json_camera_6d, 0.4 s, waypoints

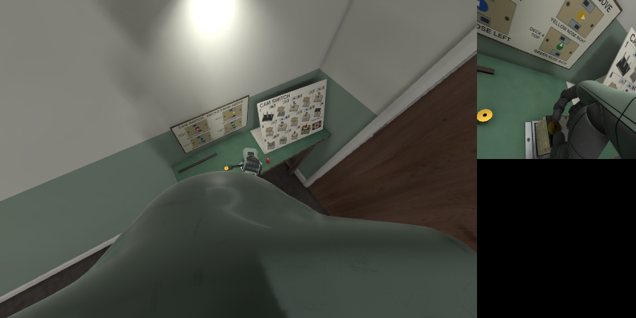R 50 20 991, 0 43 90, 9 -90 43, 5, tips 15 39 129, 31 73 132, 8 54 84, -13 50 74. Camera 965, 0 -45 -89
{"arm": {"position": [0.050, 0.020, 0.991], "rotation": [-0.996, -0.080, 0.040, 0.090, -0.900, 0.427], "gripper": 0.005, "thumb": [0.015, 0.039, 0.129], "index": [0.031, 0.073, 0.132], "middle": [0.008, 0.054, 0.084], "ring": [-0.013, 0.050, 0.074]}}

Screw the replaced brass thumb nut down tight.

{"arm": {"position": [0.049, 0.020, 0.991], "rotation": [-0.996, -0.081, 0.039, 0.090, -0.903, 0.421], "gripper": 0.000, "thumb": [0.024, 0.046, 0.125], "index": [0.025, 0.066, 0.128], "middle": [0.008, 0.054, 0.084], "ring": [-0.013, 0.050, 0.074]}}
